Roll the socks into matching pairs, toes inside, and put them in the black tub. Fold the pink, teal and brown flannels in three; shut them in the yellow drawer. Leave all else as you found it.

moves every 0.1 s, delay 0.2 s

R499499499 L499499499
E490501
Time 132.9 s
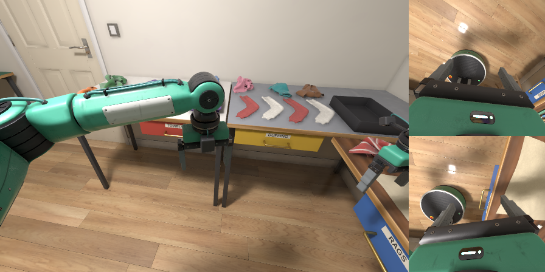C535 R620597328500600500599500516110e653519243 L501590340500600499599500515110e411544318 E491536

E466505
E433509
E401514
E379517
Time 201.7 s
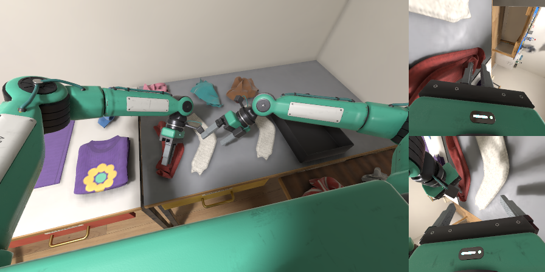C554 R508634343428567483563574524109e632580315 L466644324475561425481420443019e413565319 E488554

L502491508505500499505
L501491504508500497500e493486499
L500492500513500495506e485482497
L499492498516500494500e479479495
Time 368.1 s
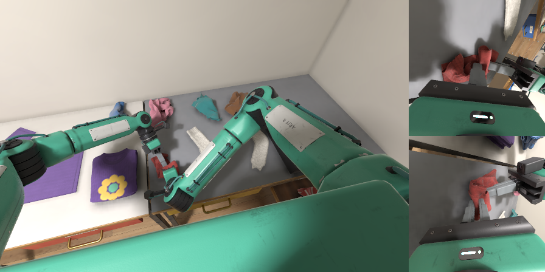C554 R464674328468567567471426560012e544589341 L459674336541572444542430442000e387593299 E488554

hold
hold
hold
R501500500500500501497
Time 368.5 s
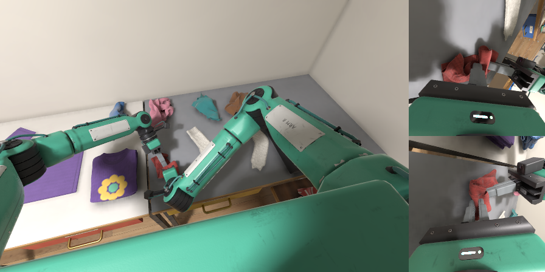C554 R464674328468567567471426561010e544589341 L459674336541572444542430442000e387593299 E488554

hold
hold
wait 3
L498494503501501501500
L495489508502501502500
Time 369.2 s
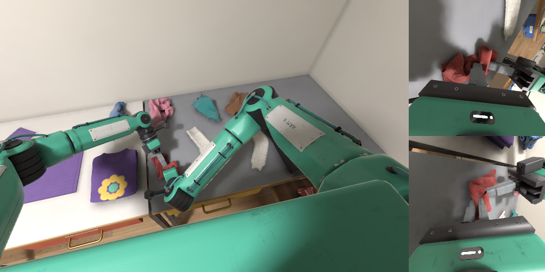C554 R464674328468567567471426561009e545589341 L459674336541572444542430442000e387593299 E488554

L494487509503501502500
L494487508503502502500
L494487505503502502500
R501499499499500499500 L494487502503502502510
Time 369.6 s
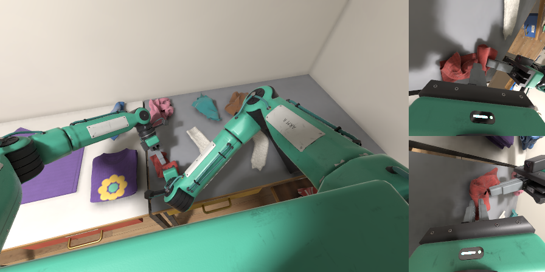C554 R464674328468567567472426561009e545589341 L457671338539574445542433439000e386591300 E488554

R500498499496500498500 L494487500505503502507e494486502
R500496500493500497500 L494487499507505503500
R501492500491500496500 L494488498508507504505
R502489500491500496500 L494488497509507504509
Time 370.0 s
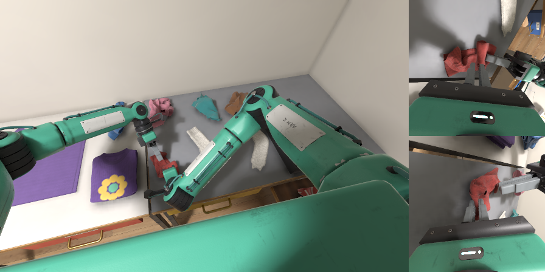C554 R464673328469569565470428562009e545588342 L454666340535578448542437434005e384586300 E488554

R503486500491500495500 L493487497509506504500
R502484501490500495500 L493488497509506504504
R502483501490501496500e506478507 L492488497508507504500
R504482501491501496500 L493488497508507504504
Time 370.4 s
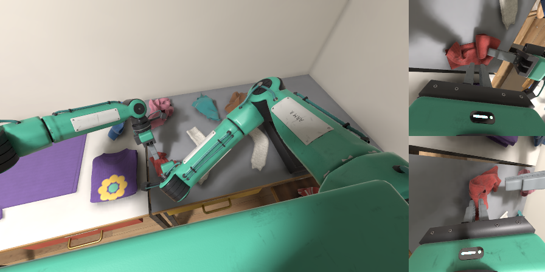C554 R465670329473578557467437570009e547582344 L452661339526585454539447424013e379579299 E488554

R504482501491500496500 L493488497509506504500
R505483501491500496500 L492488496509506504505
R507482501492501496500 L491488496508507504500
R511481501492501496500 L491488496508507504504
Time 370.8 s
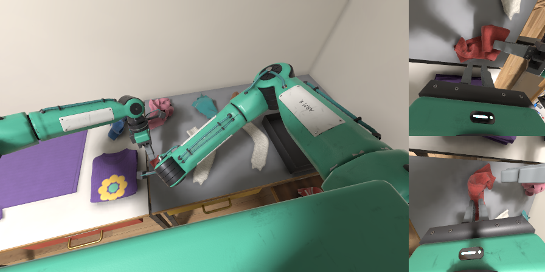C554 R466662330479587544463451579009e550574347 L448656338516592465533462414021e375574297 E488554

R516481502493501497500 L491488496508506504500
R521479504493501497500 L492489496508505504500
R525478505493501497500e527478503 L496493497505504502500
R528478506493501497500e531477502 L499497498502502501500
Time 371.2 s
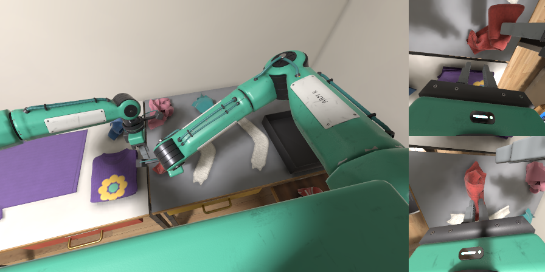C554 R470655331485593534462463585009e556567348 L443651337508597476526474407030e371568295 E488554

R531479507493501497500e533479500 Le502498502
R532480507493501497500e535481498
R532483506493501497500e535485497
R532486507493501497500e534487495 Le501501501
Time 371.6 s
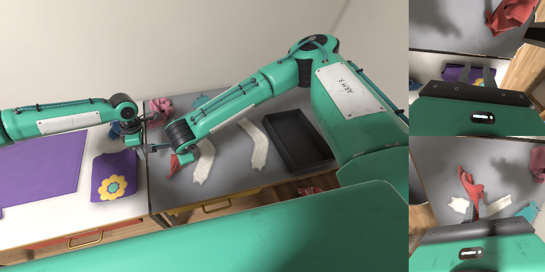C554 R480646333489596525462472588009e569557349 L442649337505598480523480405030e369566294 E488554

R533488507e534488493
R534490507498501499500
R536491506
R537491506499501499500
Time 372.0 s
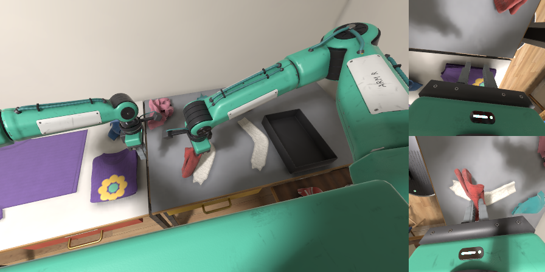C554 R493640337493598516462482591009e584551347 L442650337505598480523479405030e369566294 E488554

R539491506
R541491507499501499500
R543492507498501499500e543493478
R544492507e540491476
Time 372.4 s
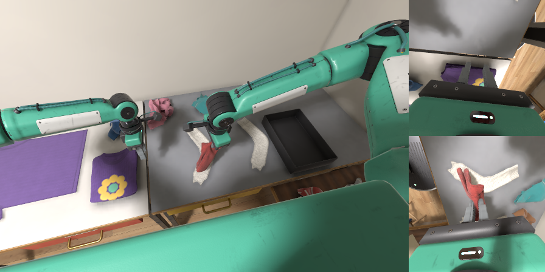C554 R509636340494599515463484592009e601548341 L442650337505598480523479405030e369566294 E488554

R545492507499501499500
R545493507499501499500
R546495506
R545494506499501499500
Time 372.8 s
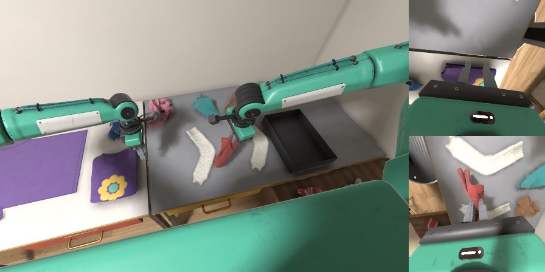C554 R530632344494599513464486592009e620545330 L442650337505598480523479405030e369566294 E488554

R545494506499501499500
R545495506499501499500
R544496505e526502466
R543496505499501500500
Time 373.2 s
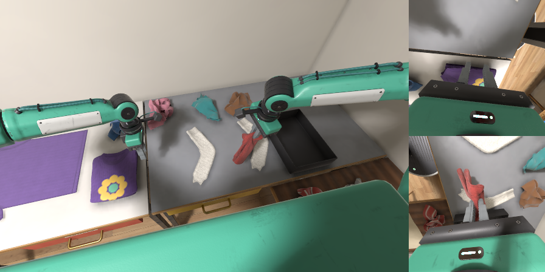C554 R547631347495599512465487593009e636546315 L442650337505598480523479405030e369566294 E488554

R542497505498501500500
R542498505
R542499505499501499500
R543500505500501499500
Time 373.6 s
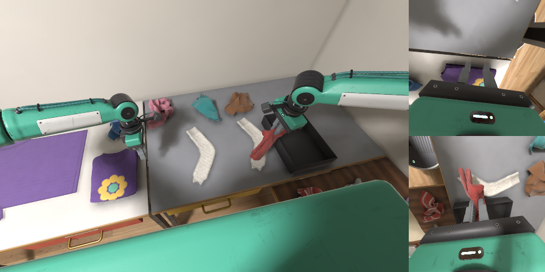C554 R568629350495599510466489593009e648548299 L442650337505598480523479405030e369566294 E488554

R545500504
R547500504500501499500
R548501504
R548502503500501500500
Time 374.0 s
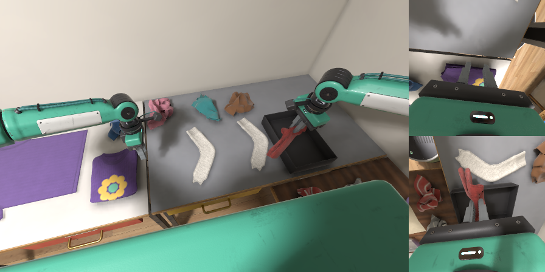C554 R587629353496599510467489594009e655552284 L442650337505598480523479405030e369566294 E488554

R545502503500501500500
R542502503
R536502502500501499500
R530503501e501505490
